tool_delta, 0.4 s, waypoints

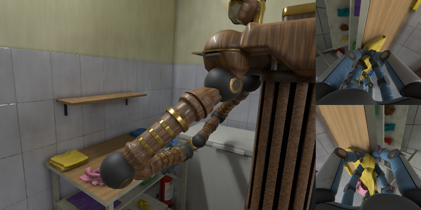R 60 572 1136, -69 64 35, -11 38 -92, 34, tips 0 -28 179, 27 0 179, 0 26 179, -24 0 179. L -16 545 1004, -56 60 58, -83 -35 -44, 7, tips 0 11 181, 14 -2 182, 1 -15 182, -12 1 181. Base. Camera 592, 0 17 98, 100 -3 0

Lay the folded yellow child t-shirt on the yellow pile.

R497503496500498500484t500508500i491500500m500491500r510500500 L500500500500500500493t500488494i482502490m499517491r515499491 B500500500
